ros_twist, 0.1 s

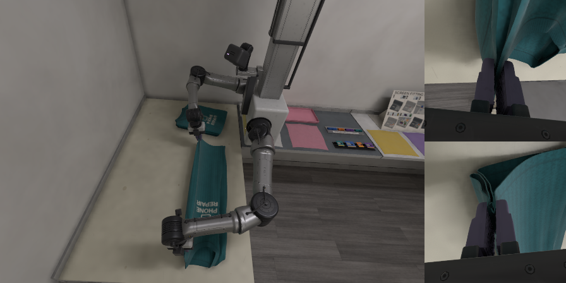R 363 96 103, -20 0 -98, -98 0 20, 7. L 361 707 103, -20 0 -98, -98 -1 20, 7. Base. Camera 297 921 935, -1 -69 -72, -100 -5 7

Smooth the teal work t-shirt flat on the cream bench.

right_twist: {linear: {x: 0.079, y: 0.000, z: -0.086}, angular: {x: -0.03, y: 0.15, z: 0.00}}
right_gripper: {position: 0.006}
left_twist: {linear: {x: 0.078, y: 0.002, z: -0.081}, angular: {x: -0.01, y: 0.18, z: 0.01}}
left_gripper: {position: 0.007}
cmd_vel: {linear: {x: 0.000, y: 0.000}, angular: {z: 0.00}}
